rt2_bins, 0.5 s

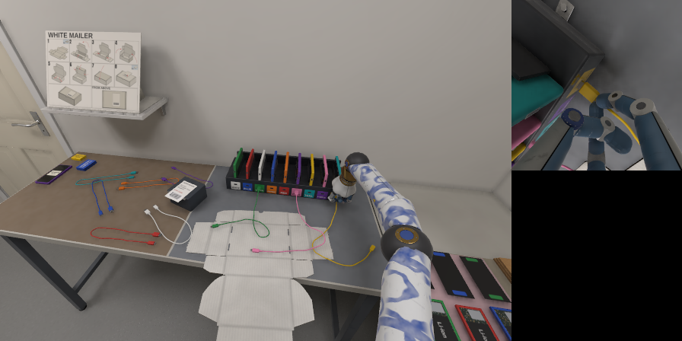R 780 -52 47, 32 3 -95, -94 -11 -32, 12, tips 0 28 101, 7 4 143, -6 3 144. Base. Camera 26 166 720, 79 13 -60, 17 -99 0

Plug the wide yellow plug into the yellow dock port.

0 129 127 128 129 108 124 255 128 128 127 128 128 128 128 128 128 128 128 128
